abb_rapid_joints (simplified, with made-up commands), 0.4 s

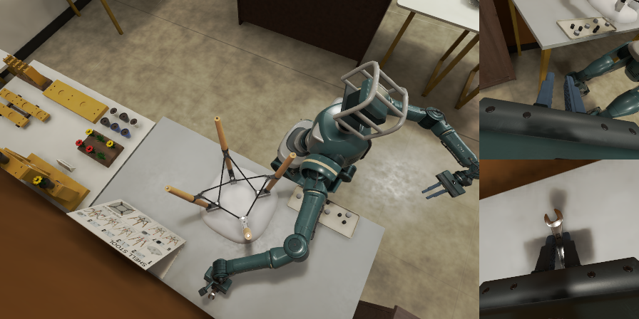R joints 109 72 89 63 97 63 -55, -59 -841 735, 4 -41 -91, -100 -7 -1, 14. L joints 76 28 -70 69 -46 87 -79, 478 30 829, -45 -75 -48, -86 51 3, 18. Torso joints 186. Base. Camera 51 -688 2003, -28 29 -91, 80 59 -6
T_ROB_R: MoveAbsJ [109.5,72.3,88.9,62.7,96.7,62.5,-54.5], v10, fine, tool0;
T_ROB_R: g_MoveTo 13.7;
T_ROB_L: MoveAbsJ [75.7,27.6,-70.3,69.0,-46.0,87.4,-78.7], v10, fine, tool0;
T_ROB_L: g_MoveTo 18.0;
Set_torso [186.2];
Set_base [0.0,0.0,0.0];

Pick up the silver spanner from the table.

T_ROB_R: MoveAbsJ [109.7,68.1,74.9,66.2,101.0,71.5,-52.0], v200, fine, tool0;
T_ROB_R: g_MoveTo 0.0;
T_ROB_L: MoveAbsJ [75.6,27.6,-70.3,68.9,-46.0,87.4,-78.7], v10, fine, tool0;
Set_base [-0.1,0.1,0.0];
